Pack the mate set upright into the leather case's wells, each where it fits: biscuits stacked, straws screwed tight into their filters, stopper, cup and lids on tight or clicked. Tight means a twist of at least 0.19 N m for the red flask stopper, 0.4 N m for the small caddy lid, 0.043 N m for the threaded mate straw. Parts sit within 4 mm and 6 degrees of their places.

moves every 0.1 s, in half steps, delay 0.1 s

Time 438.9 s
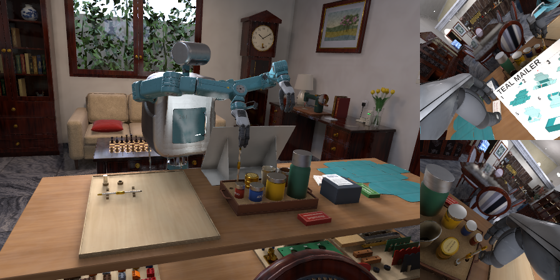C516 R541584546499600496509496400026t515527624i524568625m506568625e466533569 L601560621500600500463500593029t515475624i524431626m506431626e594534713

R501438502
R502454499
R500476500
hold
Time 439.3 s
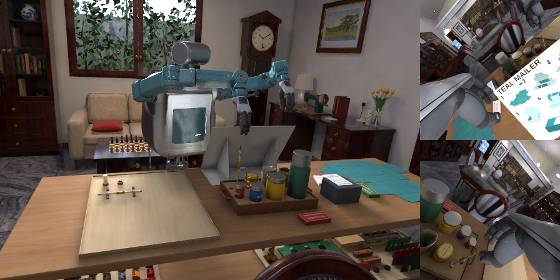C516 R541572546499600496509496400026t515527624i524568625m506568625e466527571 L601560621500600500463500593029t515475624i524431626m506431626e594534713

R500500500
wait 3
B500499500
B498494499
B495485497
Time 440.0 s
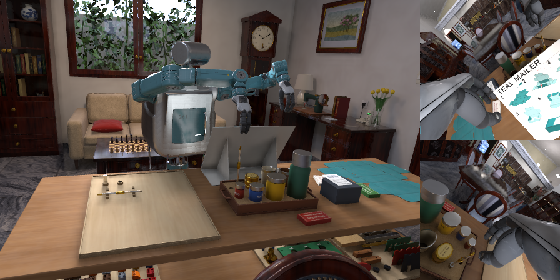C516 R540572546498600496509496400026t515527624i524568625m506568625e465526571 L601560621500600500464500593029t515475624i524431626m506431626e593534712

B491474496
B487464494
B484455492
B481449491
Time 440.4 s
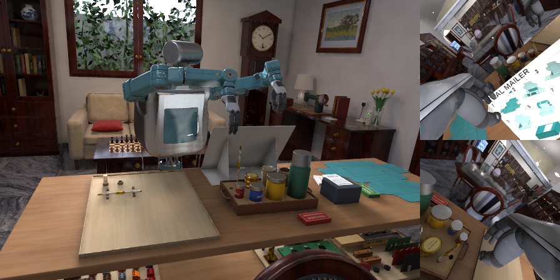C516 R526572542498600496507496400026t515527624i524568625m506568625e454526569 L587560616500600500465500594029t515475624i524431626m506431626e584534709

B479444491
B478440490
B478438489
B478439489
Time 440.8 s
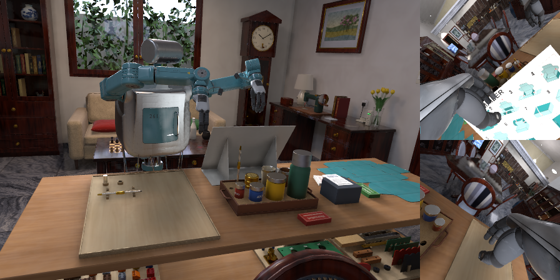C516 R496572536498600496504496400026t515527624i524568625m506568625e426526564 L559560607500600500468500595029t515475624i524431626m506431626e560534701

B479442490
B481446491
B483452492
B485460493
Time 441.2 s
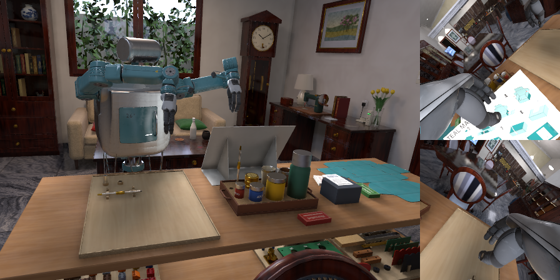C516 R465572529498600496501496400026t515527624i524568625m506568625e395526560 L531560599501600500471500596029t515475624i524431626m506431626e534534692

B489469495
B493479497
B496490498
hold
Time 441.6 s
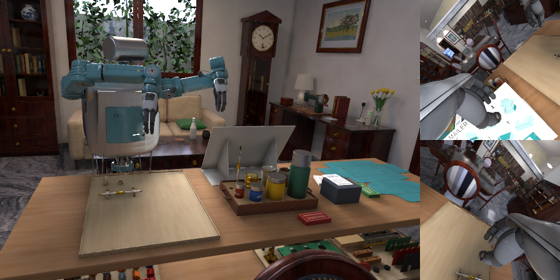C516 R450572527498600496500496400026t515527624i524568625m506568625e378526558 L517560595501600500472500596029t515475624i524431626m506431626e519534688

hold
hold
hold
hold
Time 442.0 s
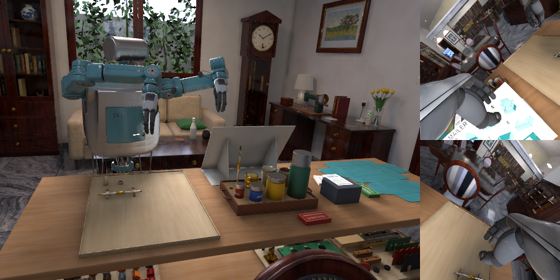C516 R451572527498600496500496400026t515527624i524568625m506568625e378526558 L517560596500600500472500596029t515475624i524431626m506431626e518534688

hold
L497500497
L480502485
R494500499 L461508467
R473498496500494500500 L438522450
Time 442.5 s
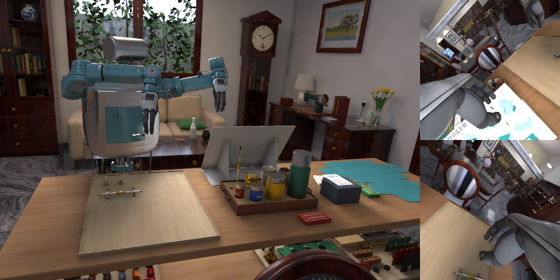C516 R450572527498600496500496400026t515527624i524568625m506568625e378526558 L516560594500600500472500596029t515475624i524431626m506431626e518533687

R443496490500484500500t500497500i500502500m501502500 L420536436t501499501i500501500m500501500
R408492485502466499500 L408546428t501496500i499503500m500504499e492456424
R382492482503448500500m500501500 L407550426t500499501i500501500m500501500
R368492481503436500500e315508462 L407552426
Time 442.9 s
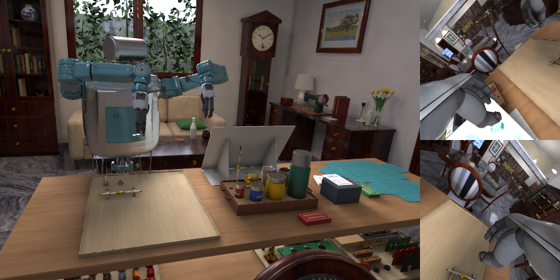C516 R440571525499600495512496401029t515525624i524569625m507569625e363525551 L501567582500600500472500596027t515474624i524432626m506432626e518526674

R366494480503432500500e314520484 L410556427t500501500m500499500
R366494480503432500500e316532505 L410558427
R366496480503432500500e333542522 L411558428
R364498482504432502500e350546537 L409558429
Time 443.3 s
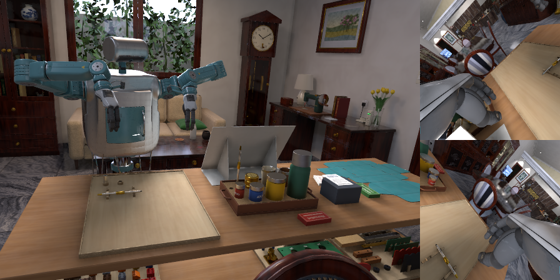C516 R413570521501600496555497417030t515524624i524569625m506569625e325528547 L482578566501600501472499596026t515474625i524433626m506433625e513520652

R363500480504432502500e374544545 L412560430
R364504479504432502500 L414562428
R366506478503432500500 L414562428
R369512478501432502500 L415564430e430536407
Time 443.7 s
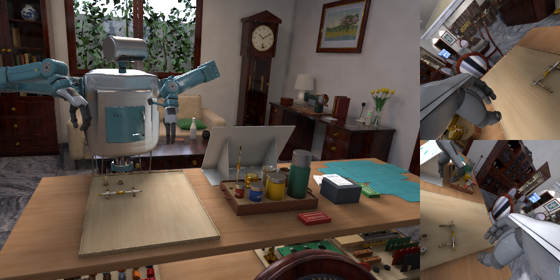C516 R384570517501600498588499452030t515524624i524569625m506569625e298538556 L463591552500600501472499596026t515474624i524433626m506433625e502522629

R373516480501434502500 L416566432e424542412
R388524483501442502500 L419568432e421552422
R408530485501452502500 L420568433e418558430
R434536489501468502500 L429566441e421556443
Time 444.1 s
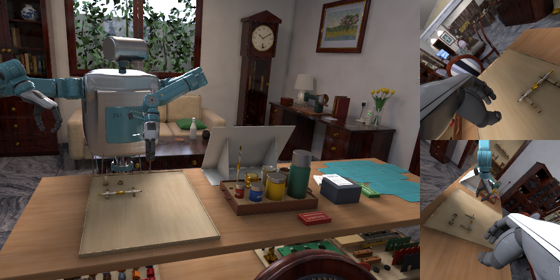C516 R359573513501600499600499495030t515524624i524569625m506569625e288544562 L445605537500600501472499596026t515474624i524433626m506433625e486531611

R461538493501484502500 L441562450
R482528497501494502500 L454558460e448568470
R494510499501498502500 L465554467e465576482
R500500500 L480550478e481572492
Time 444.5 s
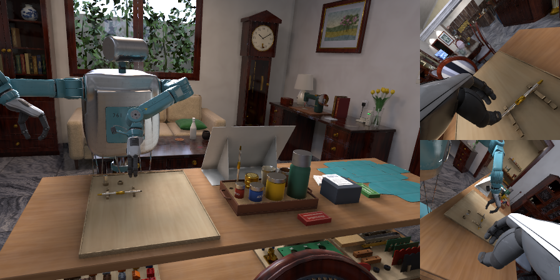C516 R349580512501600500599499511030t515524624i524569625m506569625e287546563 L432618527500600501472499596026t515474624i524433626m506433625e472543601

L491544489e490556498
L496526495e496532501
hold
hold
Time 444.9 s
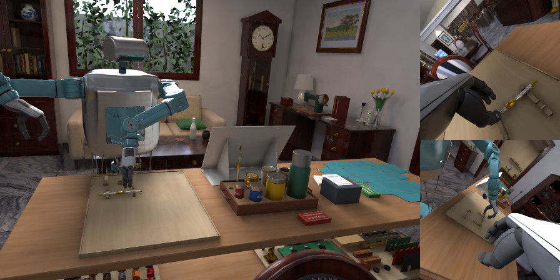C516 R349580512500600500599500511030t515524624i524569625m506569625e287546563 L429626524500600500472500596026t515474624i524433626m506433625e468555599

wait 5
R502500499
hold
hold
hold
L501514502e503518503
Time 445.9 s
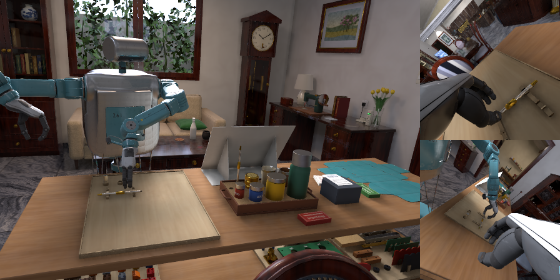C516 R349580511500600500599500511030t515524624i524569625m506569625e287546563 L429627523500600500472500596026t515474624i524433626m506433625e468555600

L501528502t500497500i500504500m500503500e500536503
L503532500t500498500i499502500m500501500e501538504
L500524500t500494499i499504499m500503499e500528503
L500518500t500497500i500503500m500503500e500524503
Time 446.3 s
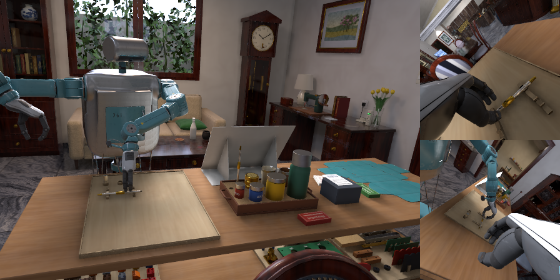C516 R349580511500600500599500511030t515524624i524569625m506569625e287546563 L429631524500600500472500596023t515472624i524435626m506434625e468561600

L500516500t500497499i500502499m500502499e498522504
L500514500t500500501i500501500m500501500e498520504
L498514501t500499500i500501500m500501500e498518504
Lt500495499i500502500m500502500
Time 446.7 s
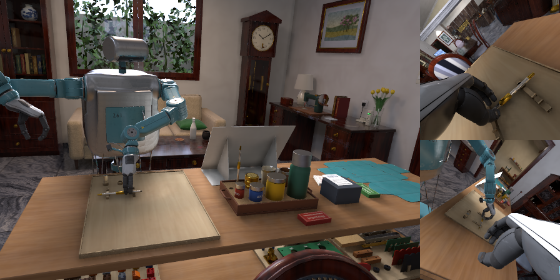C516 R349580511500600500599500511030t515524624i524569625m506569625e287546563 L429634524500600500472500596017t515469624i524438625m506437625e468565601

L500504500t500499500i500499500m500500501
Lt500501500i500499500m500500501
Lt500498500i500504500m500504500
Lt500497500i500504500m500506499
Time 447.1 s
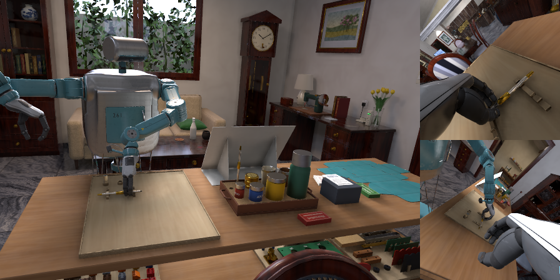C516 R349580511500600500599500511030t515524624i524569625m506569625e287546563 L429636524500600500472500596015t515467624i524438625m506437626e468566601

Li500504500m500506499
Lt500497500i500504500m500505500
Lt500497500i500504500m500504500
Lt500502500i500505500m500499500
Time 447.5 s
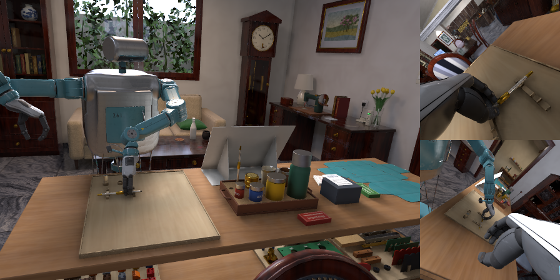C516 R349580511500600500599500511030t515524624i524569625m506569625e287546563 L429635524500600500472500596006t515465624i524443625m506444625e468566601

Lt500499500i500501500m500501500
Lt500494498i499501499m500503499
Lt501489497i499503498m500505498
hold
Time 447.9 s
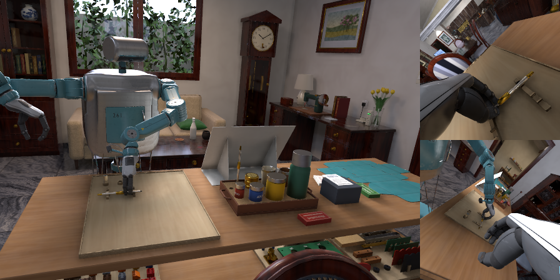C516 R349580511500600500599500511030t515524624i524569625m506569625e287546563 L429635524500600500472500596005t515464624i524444625m506445625e468566601

Li499504499
Lm499505498
hold
hold
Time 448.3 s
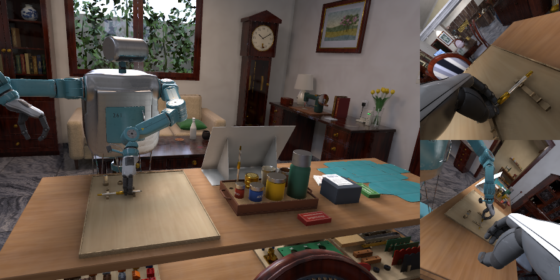C516 R349580511500600500599500511030t515524624i524569625m506569625e287546563 L429635524500600500472500596004t515463624i523444625m506445625e468566601

R520492515500488500500 L497476503498500507500t501490497i499505498e519506508
R544484529500474500500 L493452508495504517500m500506497e540502514
R565478542500456500500 L487448516491510536500t501489496i499506498
R577476551500442500500 L480458524489516556500
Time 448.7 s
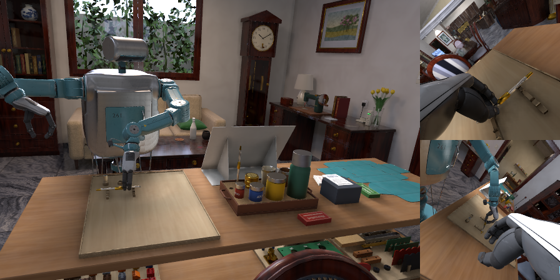C516 R355578515500600500597500523030t515524624i524569625m506569625e289545561 L427629525492600498474500597004t515463624i523445625m506445625e472567603

R584476556500432500500 L473466530487518567500
R587476556500430500500e576482454 L471468531489520568500
R587478556501432502500e587476455 L467470532490520570500
R588482557501432502500e595478459 L464474532493520570500
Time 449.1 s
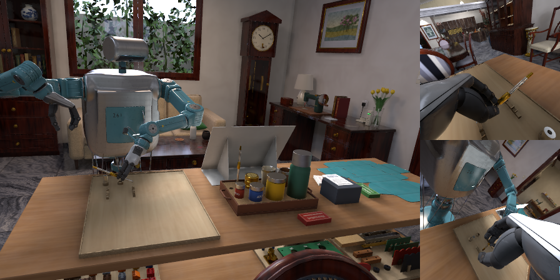C516 R372573527500600499576500565030t515524624i524569625m506569625e302542552 L420622530449586494487500599003t515463624i523445625m507445625e487573612

R589488556500430500500 L464476532497520572500e519544539
R587496556502432499500 L463480530498518571500e494580543
R581508553502434499500 L463484527501516571500e464612547
R572520547500440500500 L460488530503518570500
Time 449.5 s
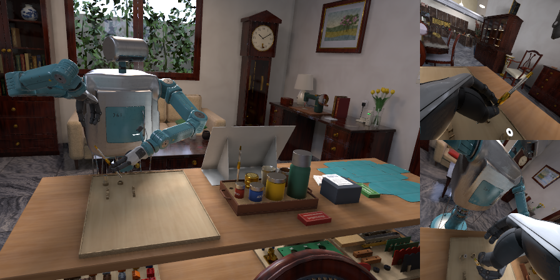C516 R390571539500600500535500594030t515524624i524569625m506569625e322539545 L411615537414550501501499600003t515463624i523445625m507445625e491583621

R549530532500458500500 L463490527503518567500
R528536519500478500500 L463496525502516560500
R511526507500492500500 L470510520504512543500
L479518515503508526500
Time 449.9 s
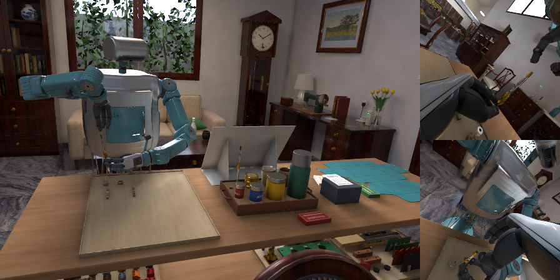C516 R400577545500600500509500600030t515524624i524569625m506569625e337541543 L403612543401508513513500599003t515463624i523445625m507445625e477604629

L491514508502504512500
L495506504501500504500
hold
hold
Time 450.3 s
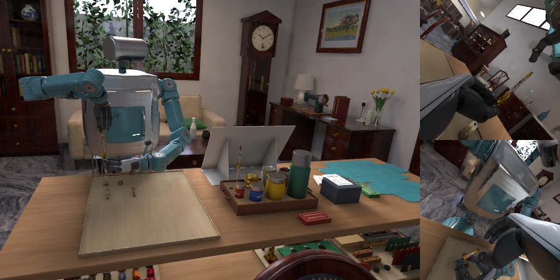C516 R400577545500600500509500600030t515524624i524569625m506569625e337542543 L401614544401500515515500599003t515463624i523445625m507445625e470608630

hold
L498504501495500504500
L498506501493500508500
L498506501
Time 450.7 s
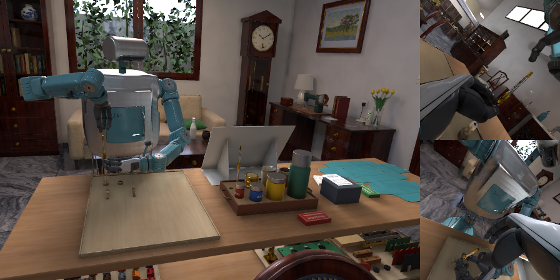C516 R400577545500600500509500600030t515524624i524569625m506569625e337542543 L401615545401498515515502599003t515463624i523445625m507445625e470609630

hold
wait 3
L500502500
L502504499
L502506499
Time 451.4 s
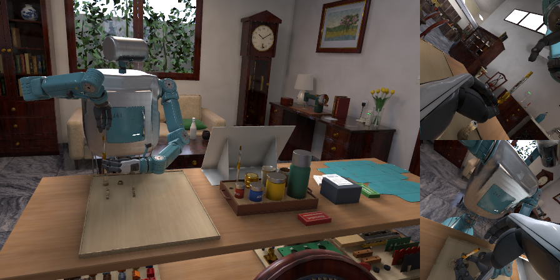C516 R400577545500600500509500600030t515524624i524569625m506569625e337542543 L401615545401497515515504599003t515463624i523445625m507445625e468610630

L502506499
L500508500
L500508500
hold
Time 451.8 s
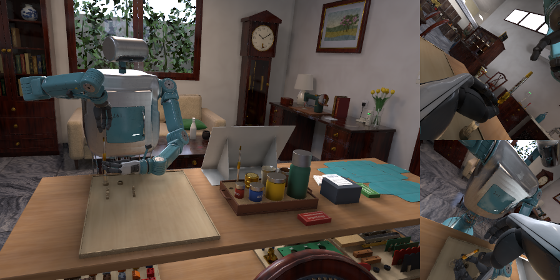C516 R400577545500600500509500600030t515524624i524569625m506569625e337542543 L401616544401497515515504599003t515463624i523445625m507445625e467610630

hold
hold
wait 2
R500510500500484500500 Lt500494499i500503499m500503499
R500520500500466500500 Lt499500500i500501500m500501500
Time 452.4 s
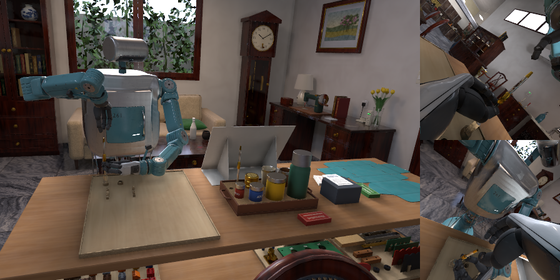C516 R400577545500600500508500600030t515524624i524569625m506569625e337542543 L401617544401497515515504599004t515463624i523445625m507445625e467610630

R500528500500450500500e538506500 Lt500501500i500499500m500499500
R500532500500440500500e539486504 L500502500499500496500t500501500i500498500m500498500
R501534502500434500500e542474507 L498512501498500481500t500501500i500497500m500497500
R501534502500434500500t500502500i500497500m500497500e543468509 L498526501496500467500t500502500i500497500m500497500
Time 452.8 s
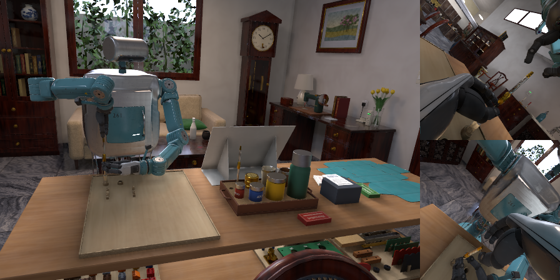C516 R400584545500600500471500596030t515524624i524569625m506569625e344542543 L401618545401499515515503599007t515466624i524443626m507443625e467610630

R500536500500434500500t500504500i500495500m500495500e542468510 L500536500496500457500t500508500i500491500m500490500
R500538500500434500500e539466513 L498540501498500453500t500508500i500491500m500490500
R500538500499434498500t500504500i500497500e536470512 L498536501496498457500i500493500
R500536500499436498500t500501500e526482510 L498532501498498466500t500501500i500499500m500499500
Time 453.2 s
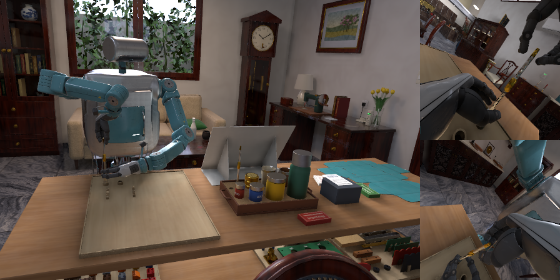C516 R400591545500600500430500572022t515528624i524565625m506565625e352535545 L401626545406529515516501599024t515473624i524434625m507434625e474605629

R498536501500446500500t500504499i499497499m500497499e522498505 L498526501498500478500t500499500
R500536500500460500500t500499500i500499500m500499500 L499522498500500490500
R500534500500478500500t500503499i500498499m500498499
R501530502t499499501i500501501m500501501 L498504501
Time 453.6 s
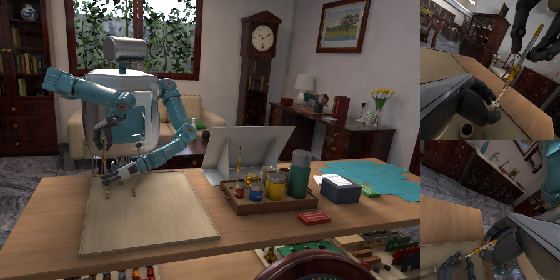C516 R400599545500600500410500543018t516530624i524563625m506563625e357534547 L401632545410542514515500599023t515472624i524434625m507434625e477603627

R501526502t500501500i499500500m500499500
R500522500t500505499i500498500m500498499
R500520500t500500501i500501500m500501500
R500518500
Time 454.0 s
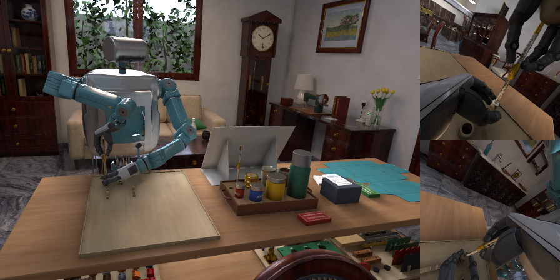C516 R400604545500600500409500542014t515532623i523562625m506562625e358537546 L401632545410542514515500599023t515472624i524434625m507434625e477603627

R500510500t500497501
Rt500499500
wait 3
Rt500506500i500495500m500495500
hold
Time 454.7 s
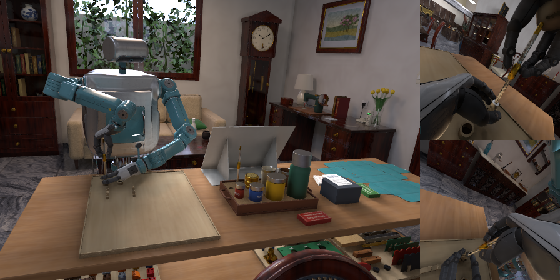C516 R400606545500600500409500542019t515530624i523564625m506564625e358539546 L401632545410542514515500599023t515472624i524434625m507434625e477603627

Ri500495500m500495500
Rt500505500i500495500m500495500 Lt500497500i500503500m500503500
Rt500505500i500495500m500495500 Lt500495500i500505500m500505500
Rt500500499i500499500m500495500 Lt500495500i500505500m500505500
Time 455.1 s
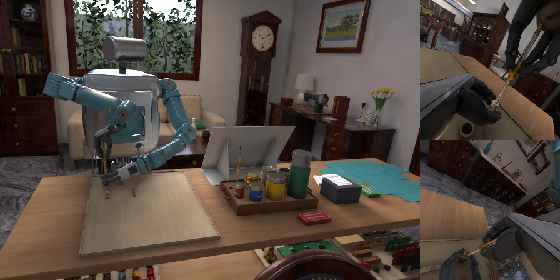C516 R400606545500600500409500542008t515535625i524559626m506558626e358539546 L401632545410542514515500599022t515472624i524435626m507435625e477603627

Rt500504498i500497499m500498499 Lt500495500i500506500m500505500
Rt501511496i499495498m500497497 Lt500496500i500506500m500506500
Rt501514496i499494498m500496497 Lt500499499i500501499m500501499
Lt500493497i499503498m499503498
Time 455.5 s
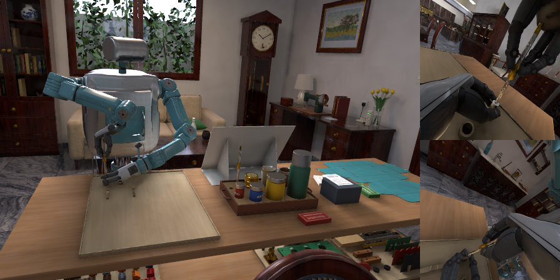C516 R400606545500600500409500542005t515536624i524557626m506556625e358539546 L401632545410542514515500599013t515468625i524441626m507440626e477603627

Lt501486496i499505498m499505497
Lt501484495i499507498m499507497
Ri498493497
Li498508497m500508497
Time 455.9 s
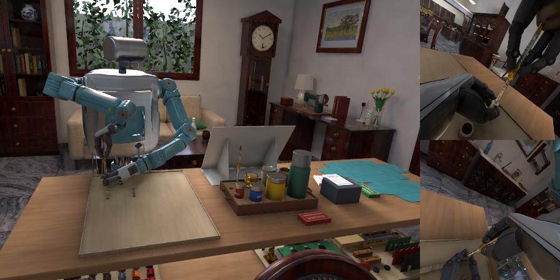C516 R400606545500600500409500542004t515537624i524557626m507556625e358539546 L400632545410542514515500599011t515466624i524441625m506440625e477603627

Rt502512496m499495498 Lt502485495
R500500500500506500500
R500500500500530500500t502513496e492498499
R500500500500560500500
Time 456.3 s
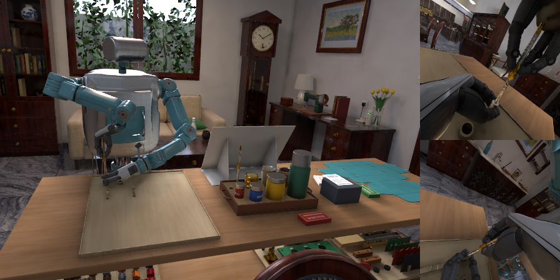C516 R400606545500600500410500543004t515537624i524557625m506555625e358539546 L400632545410542514515500599010t515466624i524442625m507440625e477603627

R499502498500588500500m500495497
R499502498500606500500t502513495i498492497e447510489
R499500498500614500500t502514495i498491497 L500500497
R499500498500614500500t502515495m500495498e417496493
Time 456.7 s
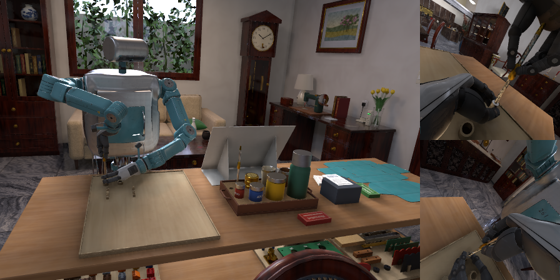C516 R400606545500600500448500585003t515538624i524557625m506555624e352541544 L401632545410542514515500599010t515466624i524442625m507440625e477602627

R497502500502614499500
R500502500502616499500e397490504 L500500500
R498502501500616500500
R497502500500616500500e397480519
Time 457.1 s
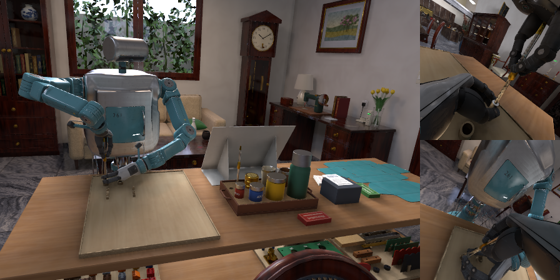C516 R400606545500600500527500596003t515538624i524557626m506555625e333540543 L401632545410542514515500599010t515466624i523442625m507440625e477602627

R497502500499616498500
R498502501499610498500e429458530
R500502503500588497500
R500502503500564497500
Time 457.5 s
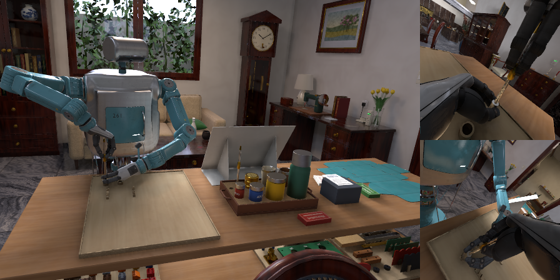C516 R399606544499600499589501546003t515538624i524558626m506555625e315534548 L401632545410542514515500599010t515466624i523442625m507440625e477603627

R500502503499550498500e500442518 L500500500500500500500
R498502501500546500500
R498502501500544500500e524440517
R498502501500542500500e514464511
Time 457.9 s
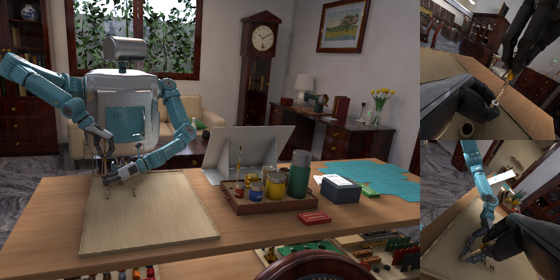C516 R399606545500600500600500506003t515539624i524558626m506555625e315522552 L401632545410542514515500599010t515466624i523442625m507440625e477602627

R497502503501540502500e501490504
R498502501501540502500e487516497
R500502500500542500500e475538492
R502502499500542500500e474552487
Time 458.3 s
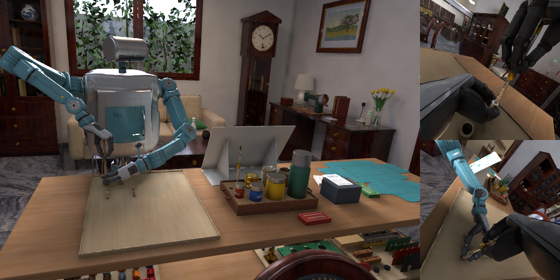C516 R399606545499600500597501477003t515538624i524558626m506555625e315519553 L400632545410542514515500599010t515466624i523442625m507440625e477602627

R500502500500552500500e482562484
R500502500498580501500e503568475 Li499506498
R499502498498604501500
R500502497500616500500
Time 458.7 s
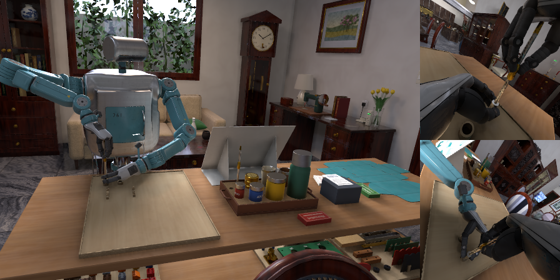C516 R399606545499600500580501441003t515539624i524558626m506555625e312531550 L400632545410542514515500599010t515466624i524442625m507440625e477602627

R500502500500618500500t503514495i498490496
R500502503498618501500e623504480
R500502503498616501500e626494493
R501502502500616503500
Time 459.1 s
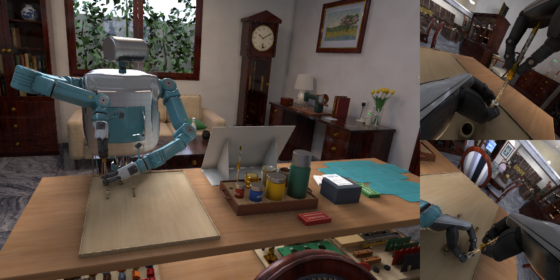C516 R399606545501600501511501401003t515538624i524557625m506555625e332534545 L400632545410542514515500599010t515466624i524442625m507440625e477602627

R501502502500610503500e591506504
R500502503503596503500e578482514
R500502503501572502500t502509497i498494498m500497499e558468517
R500500503501538502500t500501500i500499500m500499500
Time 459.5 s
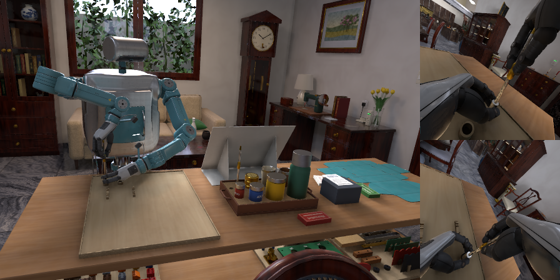C516 R399606545501600500439500421003t515538624i524557625m506555625e351532546 L400632545410542514515500599010t516466624i524441625m507440625e477602627

R498500501t500499500i500501500m500501500
Rt500499500i500501500m500502500
R500502500500500500500t500498500i500502500m500502500
Rt500498500i500502500m500503500
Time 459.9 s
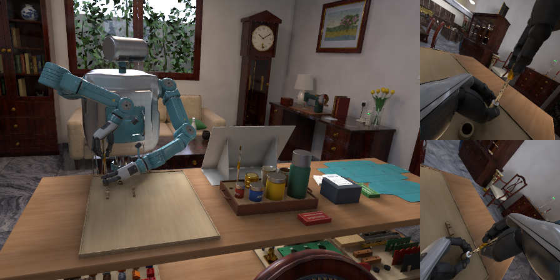C516 R399606545500600500427500432006t515536625i524559626m506556625e354530547 L400632545410542514515500599010t516466624i524441625m507440625e477602627

Rt500493500i500506500m500507500
Rt500495500
Ri499502500
hold
